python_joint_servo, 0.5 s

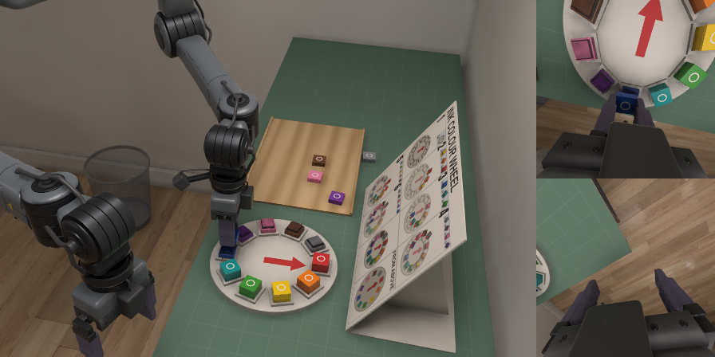R joints -14 -1 2 112 -1 -97 -2, 349 -259 957, 0 0 -100, 0 -100 0, 94. L joints -7 10 -29 94 -41 -81 95, 296 80 864, 0 -1 -100, 41 -91 0, 31. Torso joints 643. Base. Camera 790 -589 1641, -41 68 -61, 85 53 2
right.servo_j([-0.248, -0.012, 0.042, 1.949, -0.014, -1.700, -0.030])
right.gripper.move(0.094)
left.servo_j([-0.114, 0.171, -0.509, 1.637, -0.714, -1.418, 1.661])
left.gripper.move(0.031)
torso.move(0.643)
base.move(0.000, 0.000, 0.000)

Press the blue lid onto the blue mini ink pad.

right.servo_j([-0.248, -0.013, 0.044, 1.949, -0.014, -1.701, -0.032])
left.servo_j([-0.081, 0.184, -0.568, 1.608, -0.694, -1.398, 1.654])
left.gripper.move(0.020)
